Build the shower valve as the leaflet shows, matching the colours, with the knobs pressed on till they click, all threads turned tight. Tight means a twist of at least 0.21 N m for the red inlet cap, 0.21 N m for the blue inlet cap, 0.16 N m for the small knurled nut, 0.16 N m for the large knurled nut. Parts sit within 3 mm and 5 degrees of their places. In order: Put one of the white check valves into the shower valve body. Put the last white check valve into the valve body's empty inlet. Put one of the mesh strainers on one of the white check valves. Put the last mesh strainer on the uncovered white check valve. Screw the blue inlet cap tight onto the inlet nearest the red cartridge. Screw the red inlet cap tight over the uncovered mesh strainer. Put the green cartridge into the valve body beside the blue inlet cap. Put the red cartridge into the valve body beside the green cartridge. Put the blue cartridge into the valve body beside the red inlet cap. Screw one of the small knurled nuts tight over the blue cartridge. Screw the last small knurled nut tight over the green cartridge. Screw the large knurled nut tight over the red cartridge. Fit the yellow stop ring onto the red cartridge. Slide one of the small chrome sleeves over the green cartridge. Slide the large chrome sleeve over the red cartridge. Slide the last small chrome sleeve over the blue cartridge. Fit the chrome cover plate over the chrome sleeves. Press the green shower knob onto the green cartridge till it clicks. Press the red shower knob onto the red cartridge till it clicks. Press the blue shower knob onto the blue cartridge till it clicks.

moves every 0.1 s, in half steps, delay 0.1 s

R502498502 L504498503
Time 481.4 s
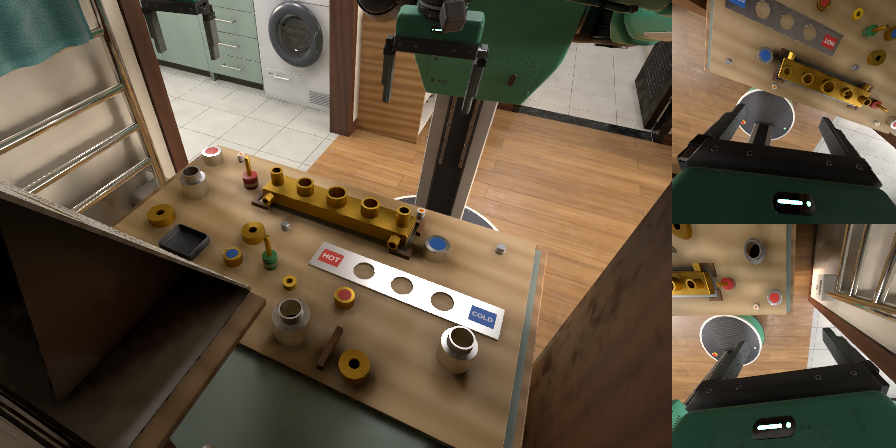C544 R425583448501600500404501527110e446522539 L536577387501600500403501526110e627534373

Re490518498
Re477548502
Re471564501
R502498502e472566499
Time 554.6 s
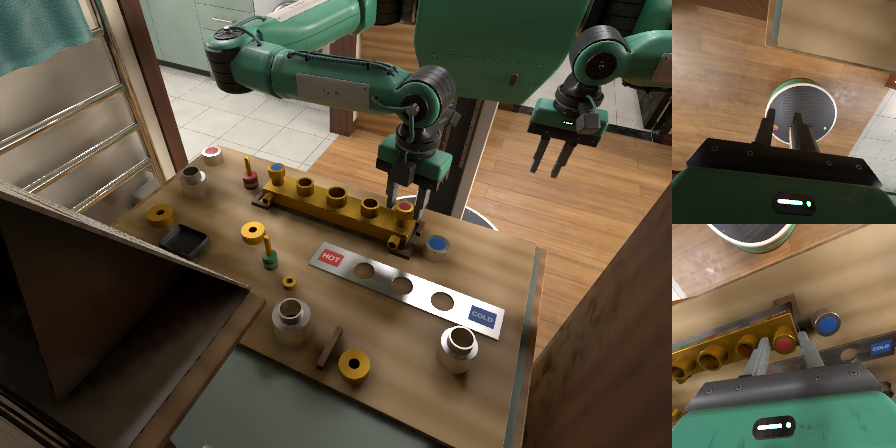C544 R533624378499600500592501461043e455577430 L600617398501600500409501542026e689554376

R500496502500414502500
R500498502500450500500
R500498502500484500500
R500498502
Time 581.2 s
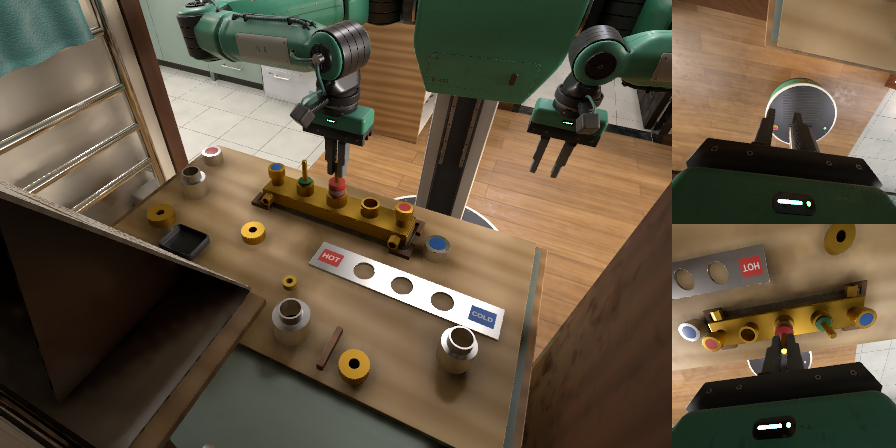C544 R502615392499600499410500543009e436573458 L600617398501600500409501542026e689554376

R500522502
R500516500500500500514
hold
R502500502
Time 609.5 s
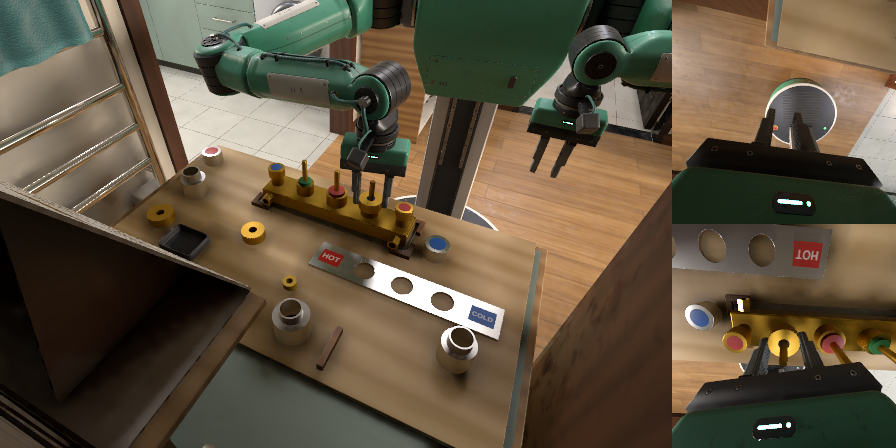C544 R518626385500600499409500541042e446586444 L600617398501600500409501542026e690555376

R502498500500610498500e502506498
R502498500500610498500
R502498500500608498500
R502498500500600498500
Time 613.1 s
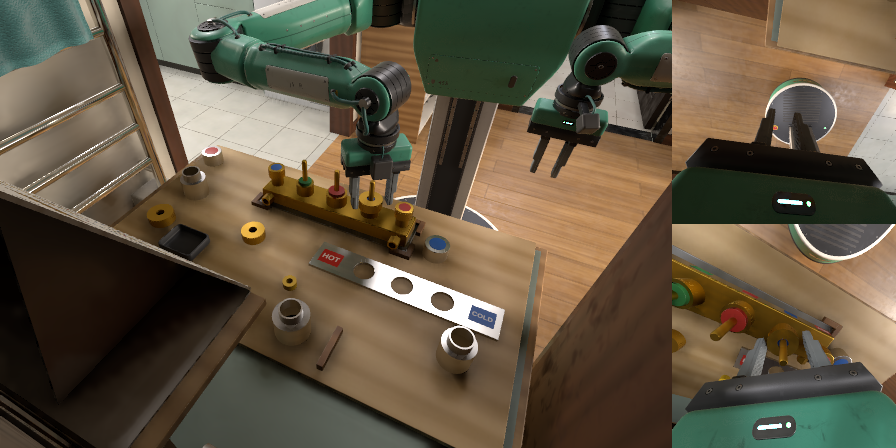C544 R518626384500600499593500537054e445577443 L600617398501600500409501542026e689555376

R500496502498482500500
R502498502
hold
R502498500500502500483
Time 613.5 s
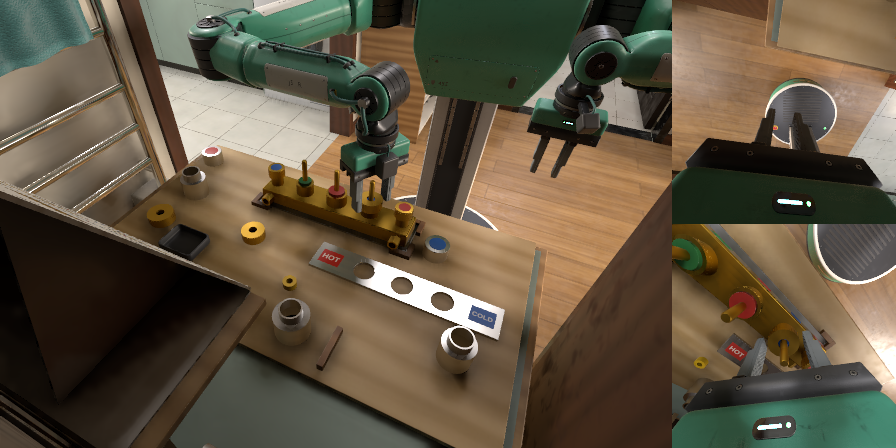C544 R518626385500600499586500551054e444577444 L600616398501600500409501542026e689555376

R500498500500506500500
R502498502500514500500
R502498502500544498500
R502498502500576498492
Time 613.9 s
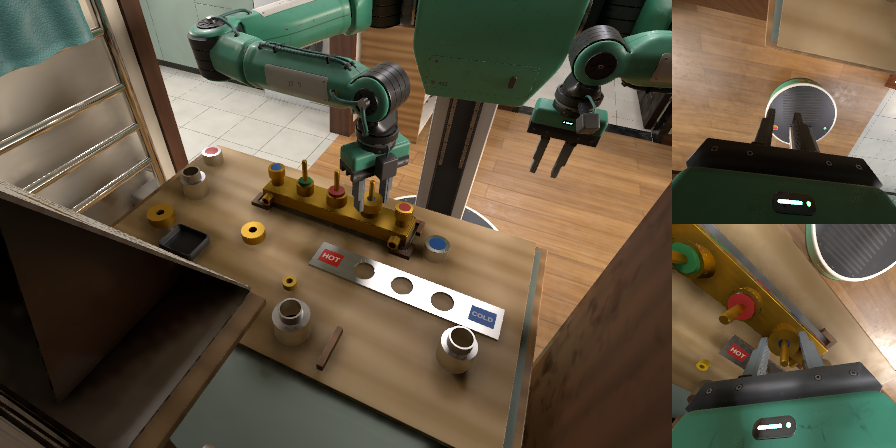C544 R518626384500600499591500542043e444577444 L600617398501600500409501542026e689555376

R502498502502596498500
R504498503502606498500
R504498503502610498500e503502496
R504498503500612498500
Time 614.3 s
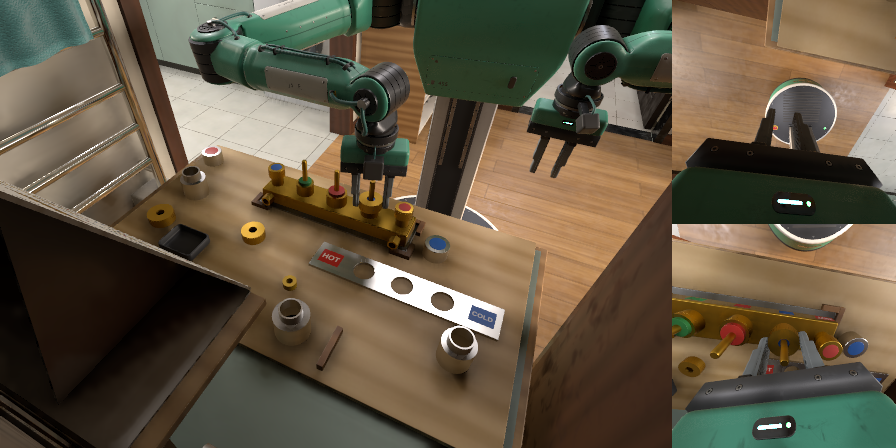C544 R518626384500600499595500469043e445578444 L600617398501600500409501542026e689555376

R504498503500612498500
R506498503502612498500
R506498503502612498500
R506498503502610498500e503504496
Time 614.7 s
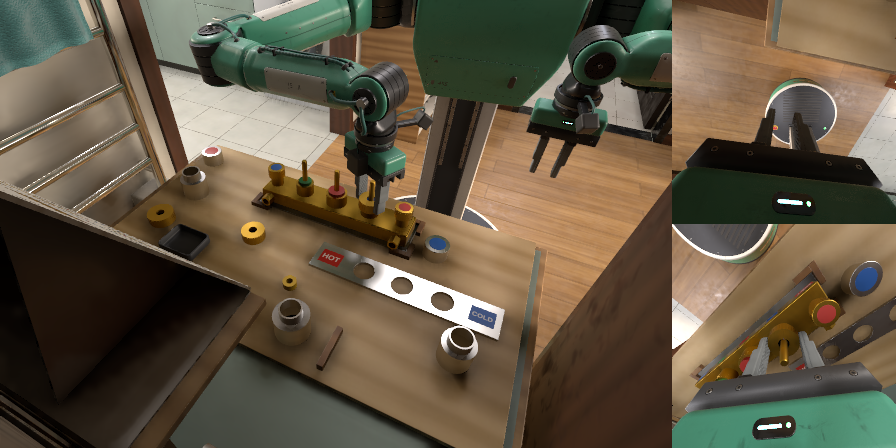C544 R517626385500600499538499407043e445580444 L600616398501600500409501542026e689555376

R506498501502610498500
R506498501503612496500
R506498501501612496500
R504498501500612498500
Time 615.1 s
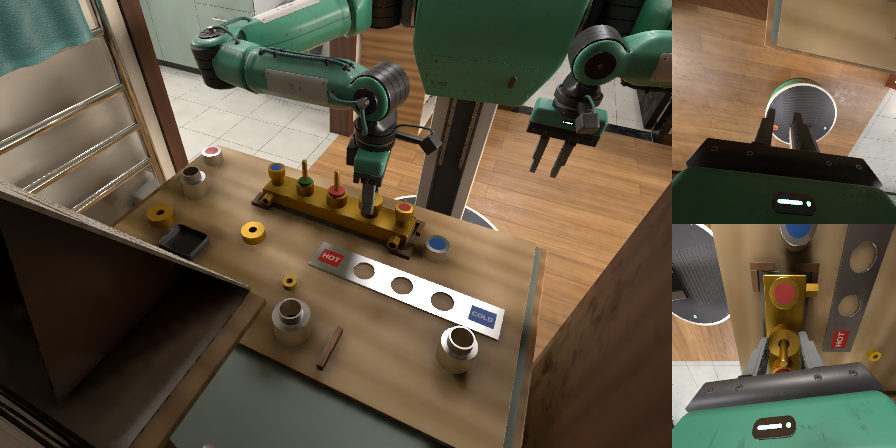C544 R518626385500600499455499411043e445582444 L600616398501600500409501542026e690555376

R502498500502612498504e502508498
R504498501503610496500
R502498502501610496500
R502498502500612498500
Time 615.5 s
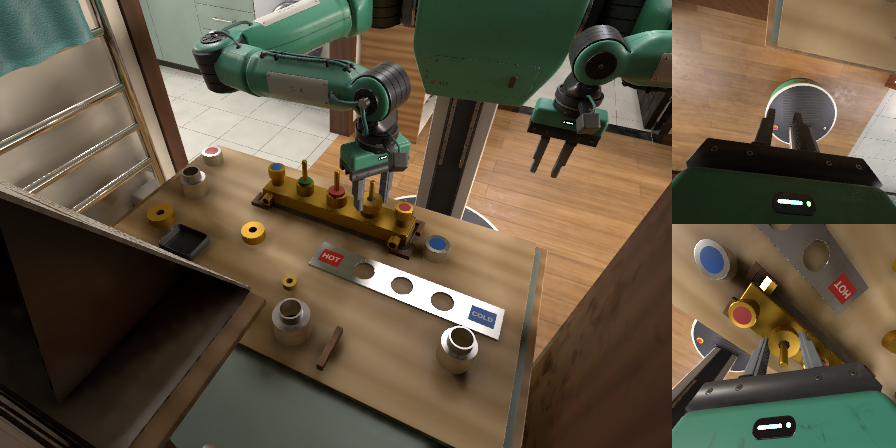C544 R518626385500600499403500476043e445584444 L600616398501600500409501542026e690555376

R504498503502612498500e503504496
R504498503503612496500
R504498503500610498500
R504498503500610498500
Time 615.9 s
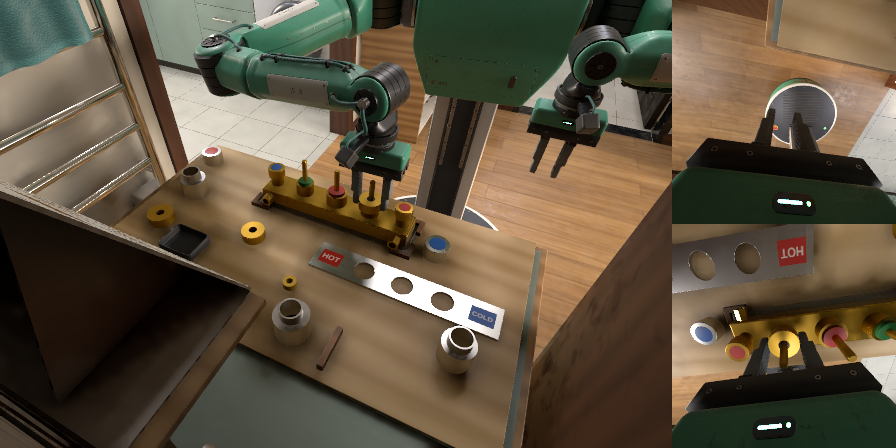C544 R518626385500600499418500558043e446586444 L600617398501600500409501542026e689555376

R504498503500612498500
R504498503500610498500
R504498503500602498500e505506497
R504498503502588498500
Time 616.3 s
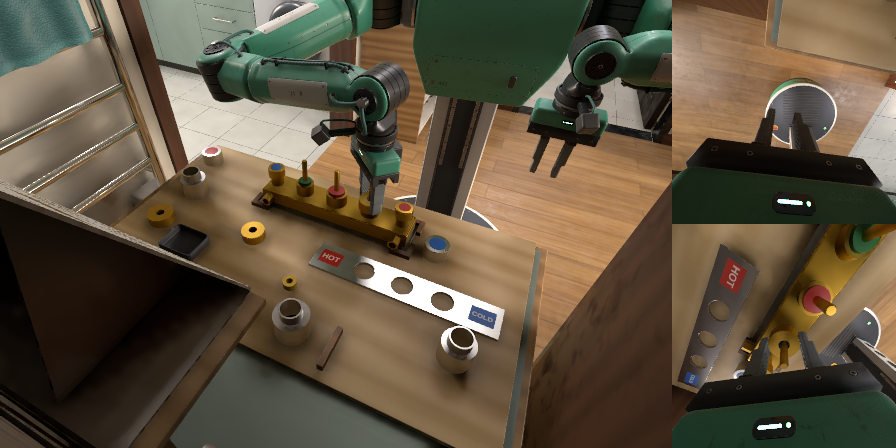C544 R518626385500600498489501599042e446588444 L600616398501600500409501542026e689555376

R504498503502552498500
hold
hold
hold
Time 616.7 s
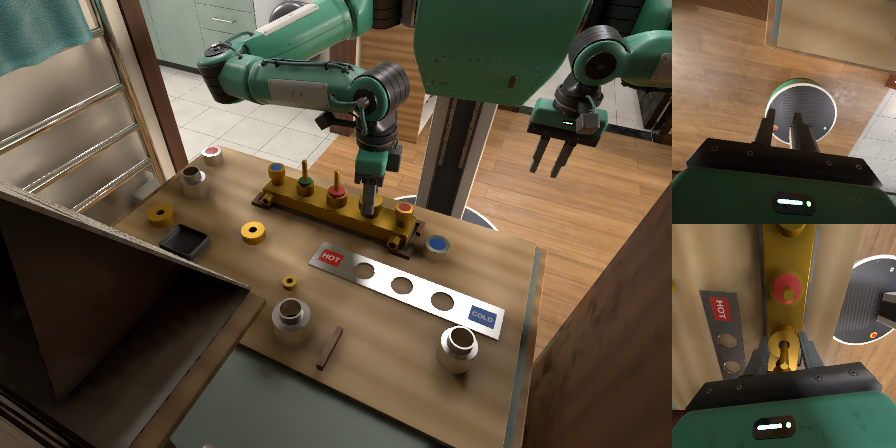C544 R518626385500600499521501598042e446589444 L600617398501600500409501542026e689555376

R502498502500460500512
R502500502500418500500
R502500502500398502500
R500498502500388502500e498486498
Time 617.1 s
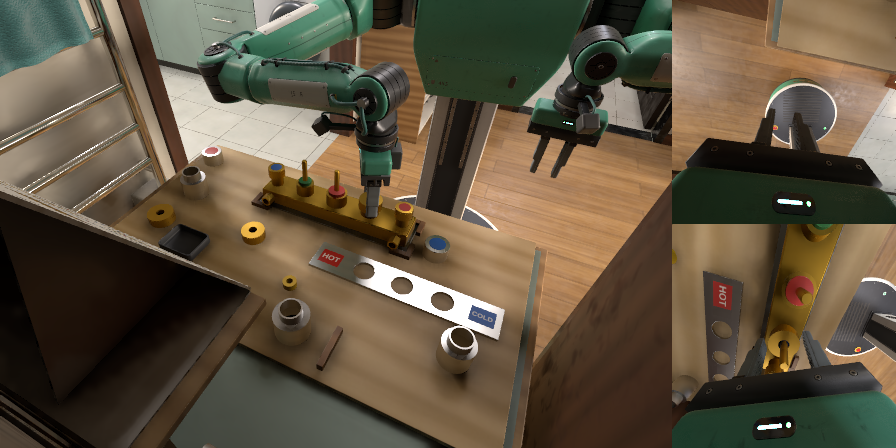C544 R518626385500600499481501598054e446588444 L600617398501600500409501542026e690555376

R500496500500386502500
R500498502500386502500
R502500502500384500500
R502498502500384500500e498486498
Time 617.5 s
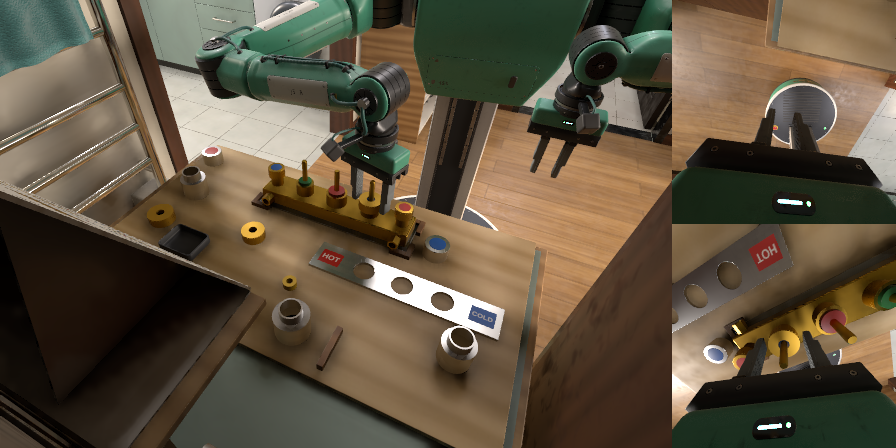C544 R518626385500600499412500548054e446586444 L600617398501600500409501542026e690555376

R500498500498386502500
R500498502498386502500
R500498502498384502500
R500498502498384502500
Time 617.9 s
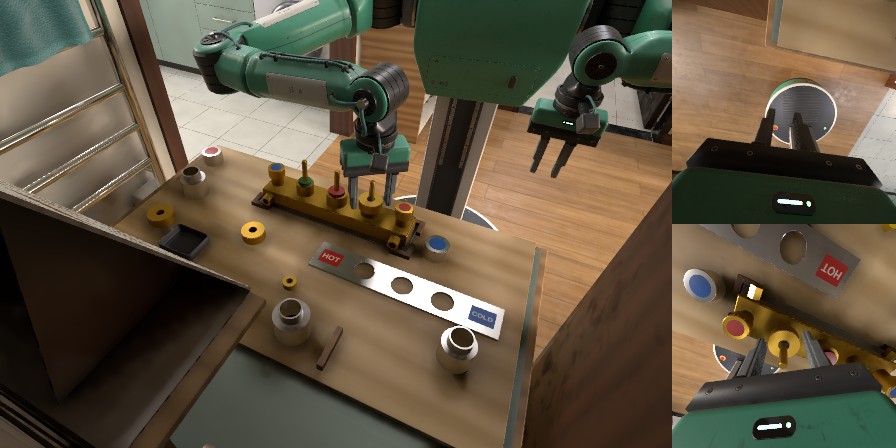C544 R518626385501600499407500462054e445583444 L600617398501600500409501542026e689555376

R502498502500384502500e501488496
R502498502500386502500
R502498500498386502500
R500498502498386502500
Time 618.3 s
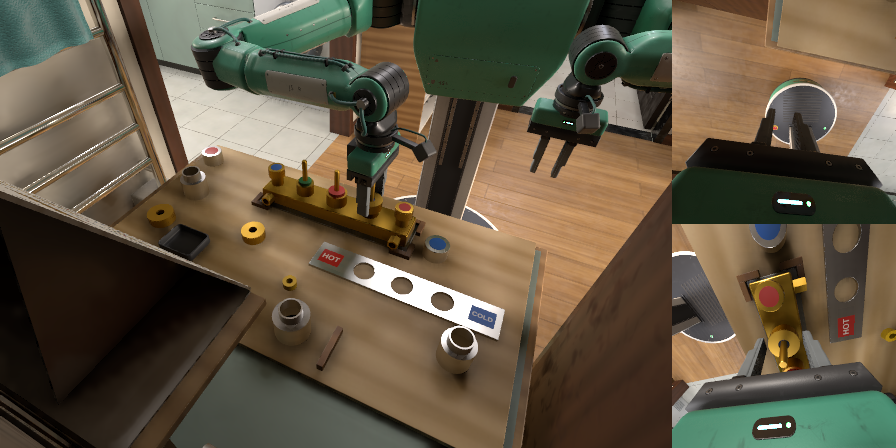C544 R518626385501600499471500404054e445581444 L600617398501600500409501542026e689555376

R500498502498386502500e498488500
R500498500498386502500
R502498500498386502500
R502500502500386502500
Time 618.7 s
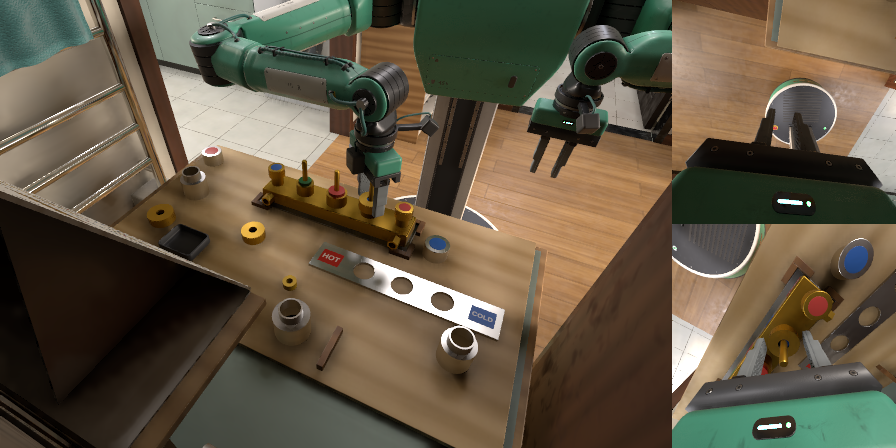C544 R518626385501600499556499417054e445579444 L600616398501600500409501542026e689555376

R502498502498384502500
R500498502498384502500e498488500
R500498502498384502500
R502496500498388502500
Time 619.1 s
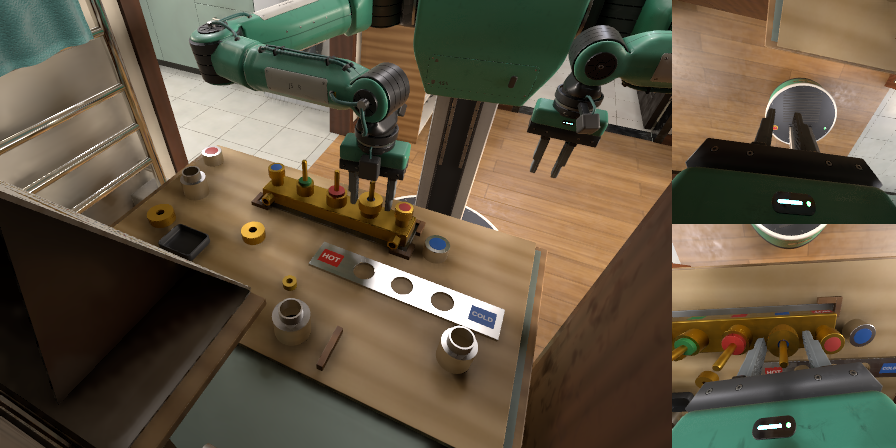C544 R518626385500600499600500492054e444578444 L600617398501600500409501542026e689555376

R502498502500396502500
R502500502500408502500
R500500502498446500500
R500498502
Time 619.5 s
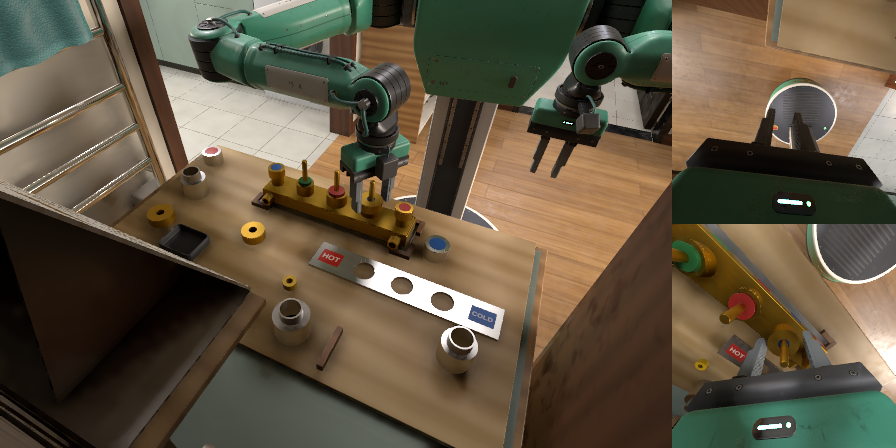C544 R518626385500600499580500560054e444577444 L600617398501600500409501542026e689555376

R500498502500498500500
hold
R502498500
R502498502500502500483
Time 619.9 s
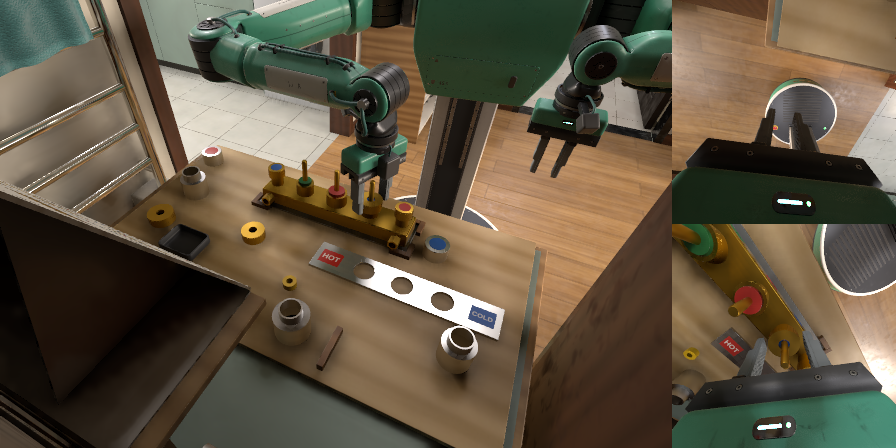C544 R518626385500600499578500563054e444577444 L600617398501600500409501542026e689555376

R502498502500506500500
R500498502500514500500
R500498502500544500500e500496498
R500498502500578498500
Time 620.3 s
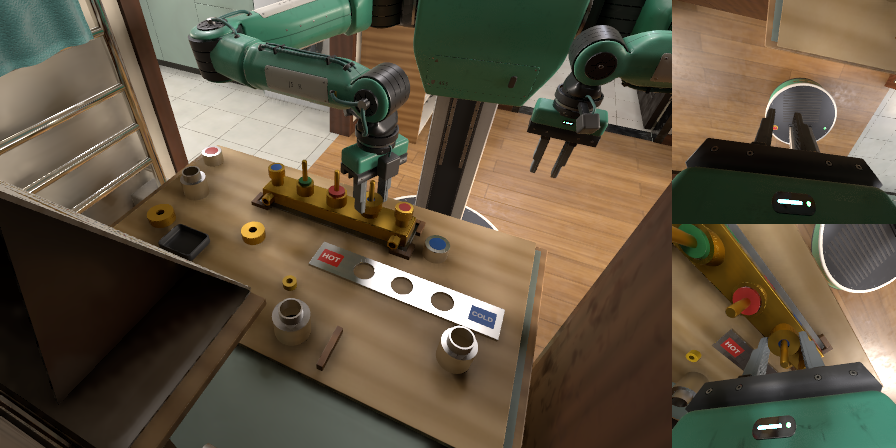C544 R518626385500600499584500555044e444577444 L600617398501600500409501542026e689555376

R502498502500600498492
R502498502502610498500
R502498502502612498500
R502498502502612498500e500504500
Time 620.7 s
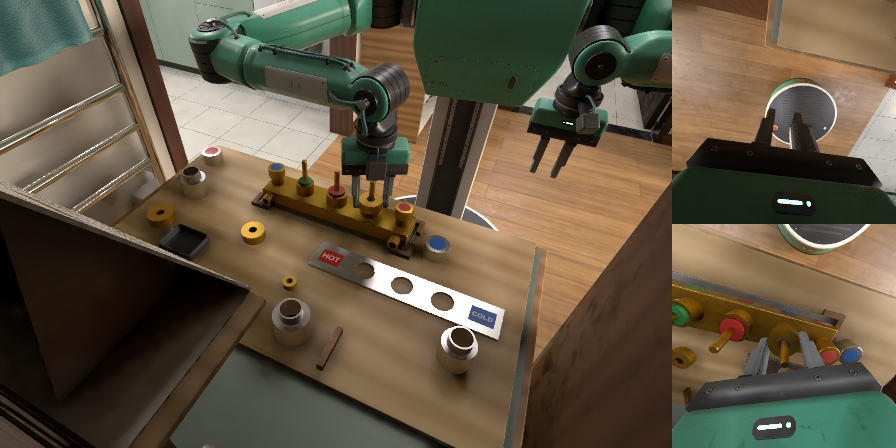C544 R518626384500600499598500480044e445579444 L600617398501600500409501542026e689555376

R502498502500614498500
R502498502502614498500
R502498502502612498500
R502498502502614498500e505504495
